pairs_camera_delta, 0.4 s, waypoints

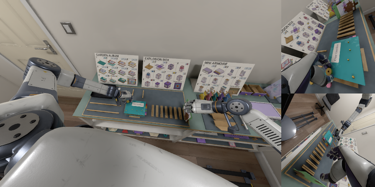R 326 110 594, 6 25 97, -99 -8 8, 60, tips 15 9 125, 21 84 125, 4 84 125, -12 85 122, -27 87 109. L -108 70 812, 0 58 81, -87 40 -29, 25, tips 15 -26 124, 24 -66 125, 6 -66 124, -10 -43 55, -22 -42 51. Base. Head 21 55. Camera 771, 0 -57 -82

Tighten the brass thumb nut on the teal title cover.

R: position x=+0 y=+0 z=+0 grip=-1 thumb thumb_x=+0 thumb_y=+0 thumb_z=+0 index index_x=+0 index_y=+0 index_z=+0 middle middle_x=+0 middle_y=+0 middle_z=+0 ring ring_x=+0 ring_y=+0 ring_z=+0 little little_x=+0 little_y=+0 little_z=+0 | L: position x=-2 y=-3 z=+1 rotation rx=+0.7 ry=-27.2 rz=-38.4 grip=+5 thumb thumb_x=+0 thumb_y=+2 thumb_z=+0 index index_x=+0 index_y=-2 index_z=+0 middle middle_x=+0 middle_y=-3 middle_z=+1 ring ring_x=+0 ring_y=+3 ring_z=+5 little little_x=+0 little_y=+1 little_z=+4 | base forward=+0 left=+0 turn_left=+0.0
